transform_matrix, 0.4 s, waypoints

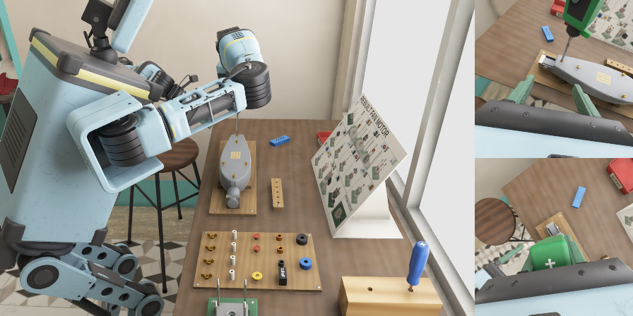R 578 36 228, 27 18 -95, 56 -83 0, 42. L 484 92 129, 65 -33 -68, -45 -89 0, 75. Base. Camera -176 -1043 716, 50 71 -49, 82 -57 0
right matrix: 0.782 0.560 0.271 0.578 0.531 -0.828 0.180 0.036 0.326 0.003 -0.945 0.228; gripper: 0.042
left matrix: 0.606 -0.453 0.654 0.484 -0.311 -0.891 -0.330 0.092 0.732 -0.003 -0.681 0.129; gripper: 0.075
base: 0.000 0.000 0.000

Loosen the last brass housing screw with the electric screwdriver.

right matrix: 0.826 0.485 0.286 0.577 0.459 -0.874 0.158 0.031 0.327 0.001 -0.945 0.249; gripper: 0.032
left matrix: 0.605 -0.453 0.654 0.484 -0.311 -0.891 -0.330 0.092 0.733 -0.004 -0.681 0.130
